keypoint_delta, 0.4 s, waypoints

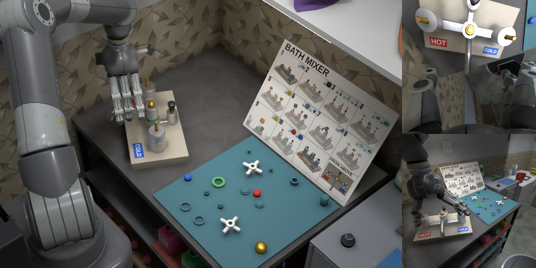R -226 1170 1335, -4 100 -7, 31 -5 -95, 149, tips 0 -85 179, 30 116 164, 0 87 180, -30 115 165. Base. Camera 1343, 0 71 71, 100 0 0

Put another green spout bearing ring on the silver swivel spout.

R503497497500499498500502508t500500498i500508492m500495499r500510492 B500500500
